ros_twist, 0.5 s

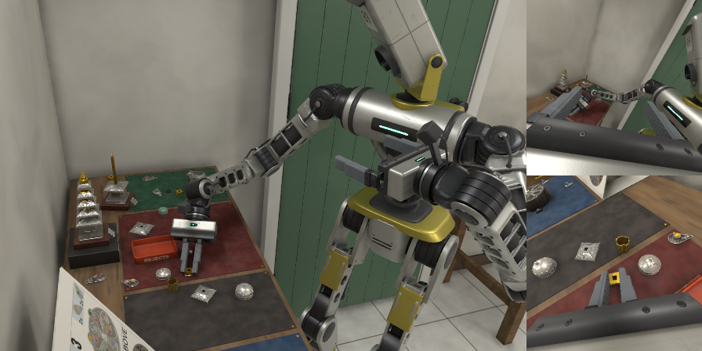R 502 -291 15, 60 47 -65, 61 -79 0, 18. L 420 88 441, -25 -97 -7, -96 24 12, 110. Base. Camera 1077 398 750, -69 -56 -46, -65 75 6

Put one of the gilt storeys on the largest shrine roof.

right_twist: {linear: {x: -0.001, y: -0.004, z: 0.042}, angular: {x: 0.00, y: 0.00, z: -0.02}}
right_gripper: {position: 0.009}
left_twist: {linear: {x: 0.000, y: 0.000, z: 0.000}, angular: {x: 0.00, y: 0.00, z: 0.00}}
left_gripper: {position: 0.110}
cmd_vel: {linear: {x: 0.000, y: 0.000}, angular: {z: 0.000}}
